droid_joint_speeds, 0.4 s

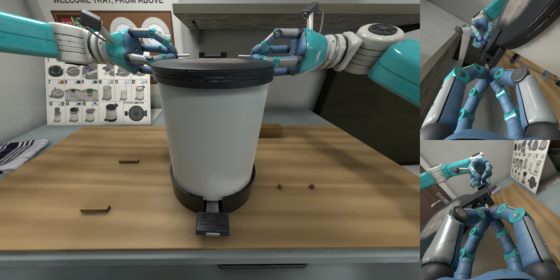R joints 40 30 -16 82 115 -64 100, 537 -101 257, 11 99 -6, 25 -8 -96, 6, tips 0 -10 122, 10 0 123, 0 9 123, -10 0 122. L joints 68 49 -72 73 -5 56 155, 536 83 258, -6 -99 -9, -96 8 -26, 5, tips 0 9 122, 10 0 122, 0 -10 122, -9 0 122. Torso joints 516. Base. Head 0 32. Camera 166 0 272, 85 0 -52, 0 -100 0

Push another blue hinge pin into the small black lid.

[0.02, -0.03, -0.05, 0.01, -0.05, 0.05, 0.03, 1.00, 0.000, 0.000, 0.000, 0.000, 0.000, 0.000, 0.000, 0.000, 0.000, 0.000, 0.000, 0.000, 0.04, -0.04, -0.04, -0.02, -0.03, -0.02, 0.03, 1.00, 0.000, 0.000, 0.000, 0.000, 0.000, 0.000, 0.000, 0.000, 0.000, 0.000, 0.000, 0.000, 0.000, 0.000, 0.000, 0.000, 0.00, 0.00]
